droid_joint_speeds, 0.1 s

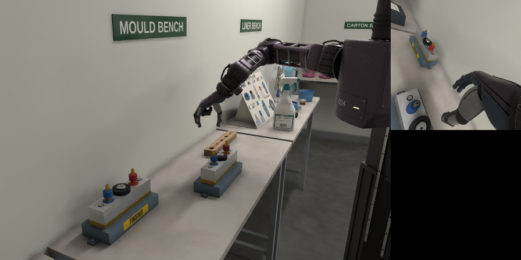R joints 101 78 -113 127 48 -64 73, 447 -289 224, 0 0 -100, 98 -20 0, 52, tips 13 7 104, 20 72 106, 5 72 105, -8 34 55, -18 33 50. Torso joints 760. Base. Camera 703 755 559, -19 -93 -32, -98 19 0

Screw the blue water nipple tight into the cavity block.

done
